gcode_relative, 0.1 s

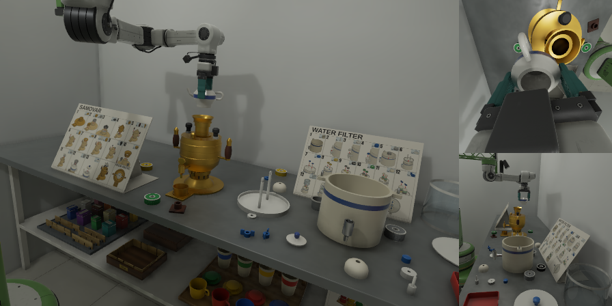R 681 -213 360, 1 0 -100, -95 -30 0, 89. Base. Camera -313 -831 469, 86 42 -28, 46 -88 9

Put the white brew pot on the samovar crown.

G91 G1 X-13.5 Y-8.4 Z2.7 A0.0 B0.5 C-3.6 S79.2
